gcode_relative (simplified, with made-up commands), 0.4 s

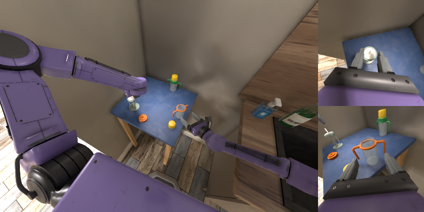R 516 -11 75, 63 72 -28, 75 -66 -2, 76. L 496 368 174, 36 57 -74, 85 -53 0, 40. Base. Head 22 52. Camera 120 27 648, 57 23 -79, 37 -93 0

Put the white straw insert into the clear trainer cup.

T1 G91 G1 X5.3 Y6.0 Z-4.3 A0.3 B-0.9 C1.5 S76.1
